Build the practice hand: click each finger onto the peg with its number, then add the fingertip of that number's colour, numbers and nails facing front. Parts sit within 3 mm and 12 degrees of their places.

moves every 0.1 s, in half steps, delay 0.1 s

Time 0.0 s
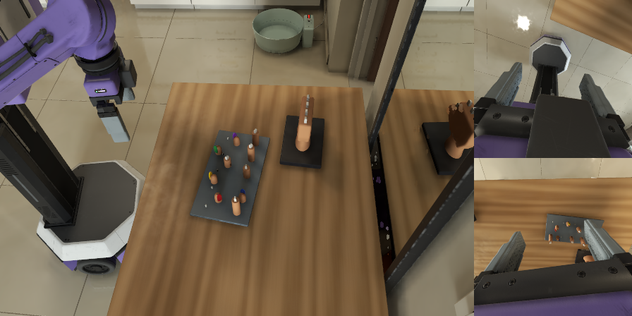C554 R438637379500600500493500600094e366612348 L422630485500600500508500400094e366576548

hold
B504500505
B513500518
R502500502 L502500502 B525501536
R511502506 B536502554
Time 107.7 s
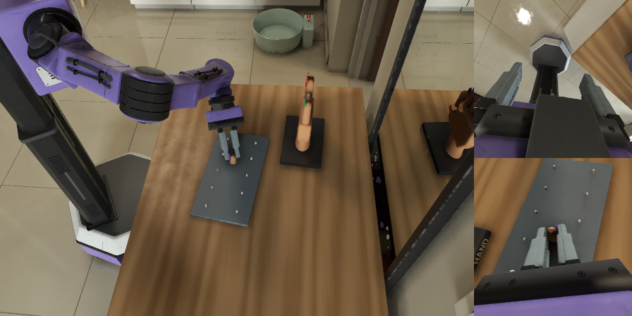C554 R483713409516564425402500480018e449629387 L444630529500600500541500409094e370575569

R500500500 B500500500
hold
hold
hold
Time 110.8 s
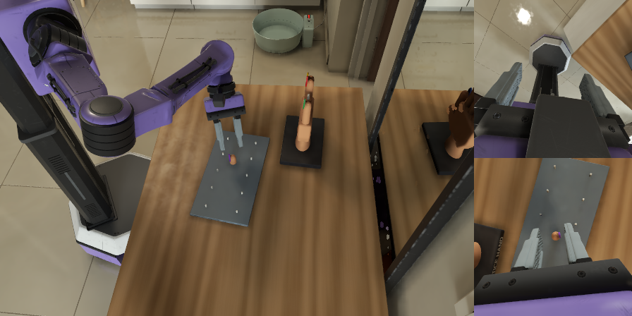C554 R484700409510588453402500479036e428637368 L444630529500600500541500409094e370575569

R501514504563498512500
R499512504561498513500
R500510502554498510500
R500510500544500509500
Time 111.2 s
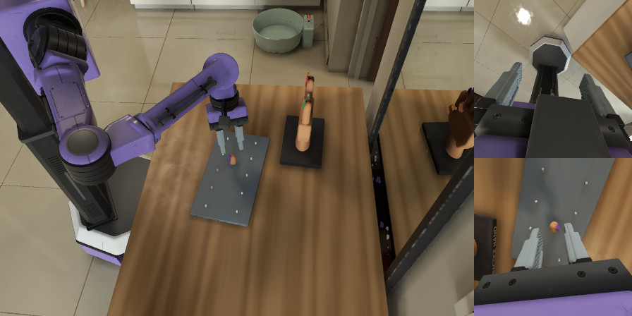C554 R483703410503599484403499478036e417649364 L444630529500600500541500409094e370575569

R500506500529500506500
hold
hold
R500500500
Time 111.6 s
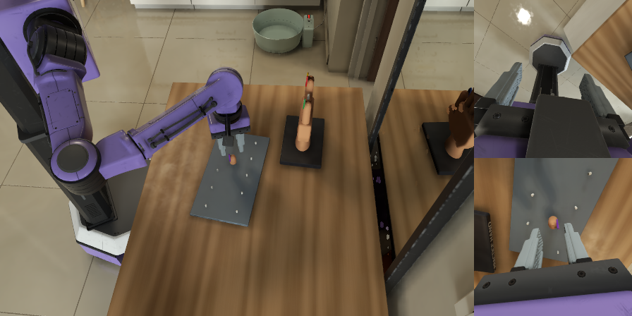C554 R483704410500600500403500477036e414654363 L444630529500600500541500409094e370575569

hold
hold
R500516500500502500500
R500532500498504500500
R500546500
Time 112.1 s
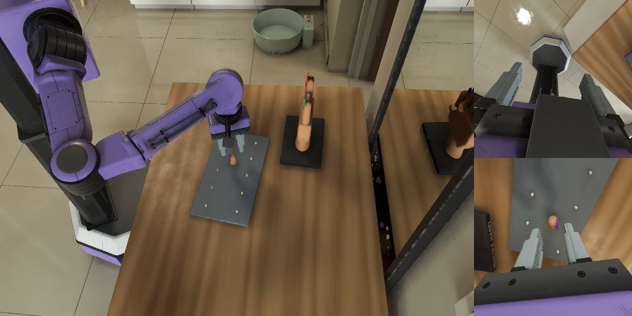C554 R484705410500600500403500478036e414654363 L444630529500600500541500409094e370575569

R500548500
R500542500
R500534500
R500524500
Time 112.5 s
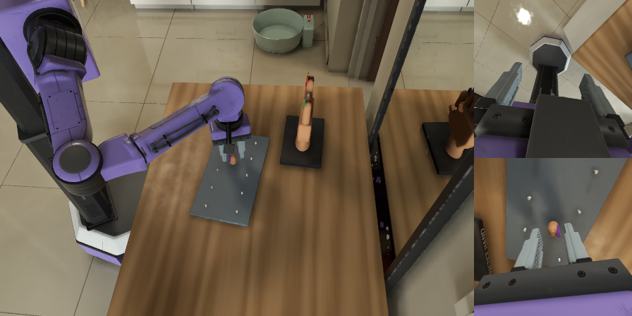C554 R484712410500600499402499479036e414655364 L444630529500600500541500409094e370575569

R500516500
R500510500
hold
hold
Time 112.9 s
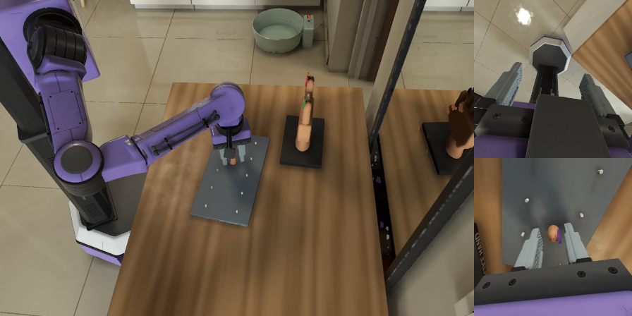C554 R484714410500600499402500479036e414655364 L444630529500600500541500409094e370575569

hold
R500498500500500500464
hold
hold
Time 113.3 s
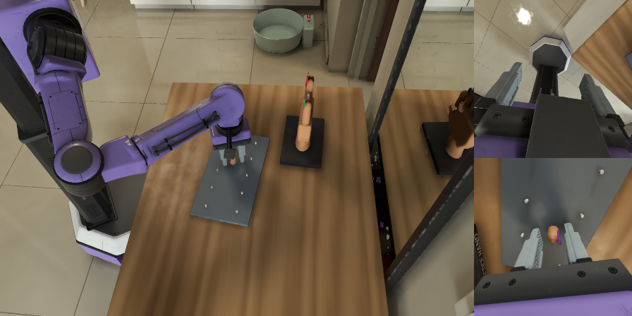C554 R484714410500600499402500479018e414655364 L444630529500600500541500409094e370575569

hold
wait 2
R498488500
R500474500
R504450501500504500500
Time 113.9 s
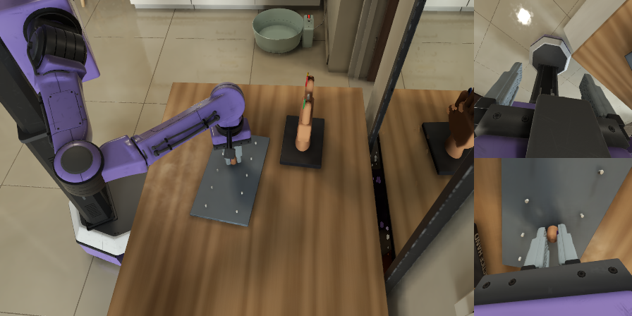C554 R484714410500600499402500479018e414655364 L444630529500600500541500409094e370575569

R512428502500508500500
R528402508500512500500
R544384511500516500500
R563374514500518500500
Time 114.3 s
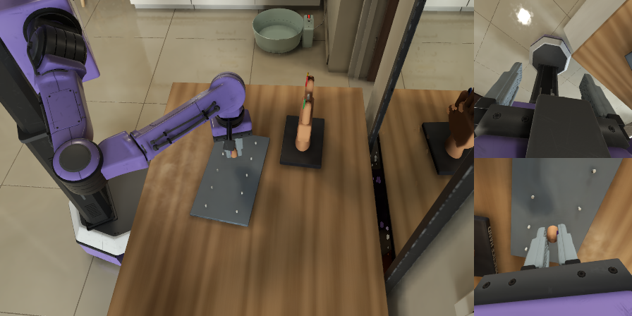C554 R487700410500600500401500484018e417650364 L444630529500600500541500409094e370575569

R575372516500518500500
R586376519500520500500
R593380522500520500500
R597384523500520498500
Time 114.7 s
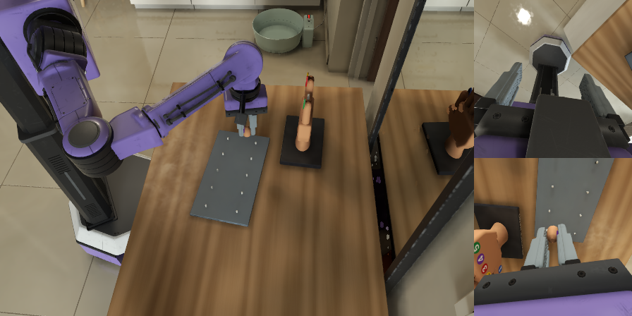C554 R497683412499600499400499493018e429633368 L444630529500600500541500409094e370575569

R601388525500520498500
R605392526502520498500
R609398525502520498500
R605410526502518498500
